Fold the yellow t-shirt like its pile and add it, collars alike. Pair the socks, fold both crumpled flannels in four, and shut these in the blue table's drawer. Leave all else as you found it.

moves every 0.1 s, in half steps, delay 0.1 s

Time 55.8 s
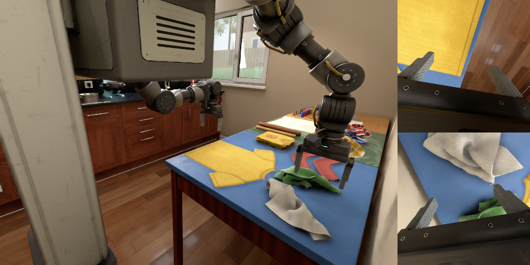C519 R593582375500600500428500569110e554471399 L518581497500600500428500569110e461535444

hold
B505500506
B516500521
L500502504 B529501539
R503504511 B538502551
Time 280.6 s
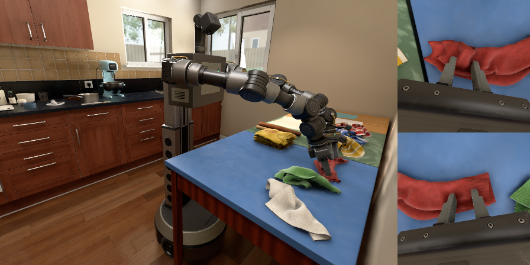C519 R641606426541590485466500406030e555518440 L672606459517590459408500462030e613525529

L511502505
R500500500 L507502504
L505502503
hold
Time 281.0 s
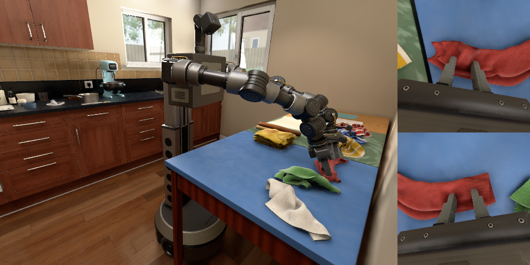C519 R641606426541590485466500406030e555518440 L674606460517590459408500462030e612527528

hold
hold
L501502498500500500512
R500502500
hold
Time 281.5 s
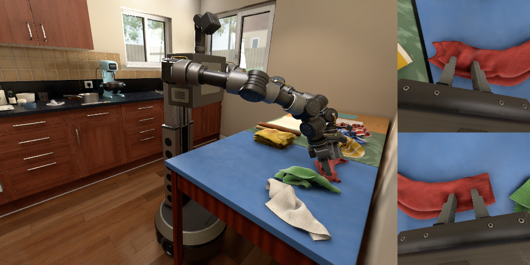C519 R641606426541590485466500406030e555518440 L674606460517590459408500462040e611528527

R501504498
hold
L500504500
hold
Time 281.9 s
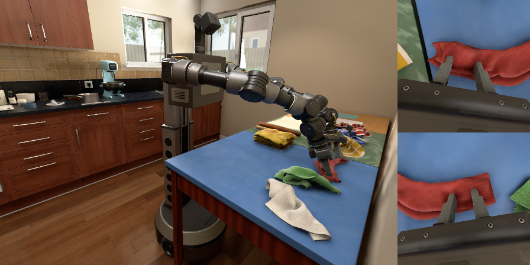C519 R641606426541590485466500406030e555519441 L674606460517590459408500462042e611528527

hold
R502504501
hold
hold
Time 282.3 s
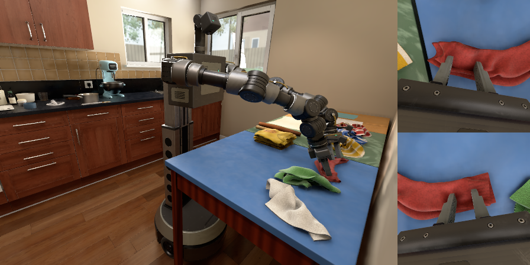C519 R641606426541590485466500406030e555519441 L674607460517590459408500462042e611528527

L501504498
hold
hold
hold
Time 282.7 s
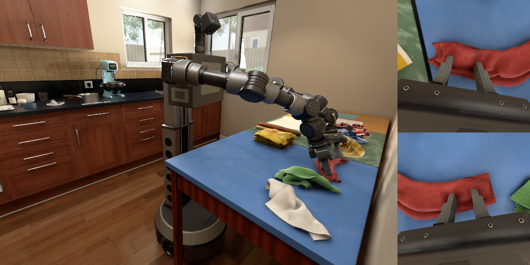C519 R641606426541590485466500406030e556519441 L674607460517590459408500462042e610529527

R500504500 L499504502
R494504506502502501500 L495504504503502499500
R486504512501506503500 L491506506504506500500
R475508522501510505500 L487506511506510501500
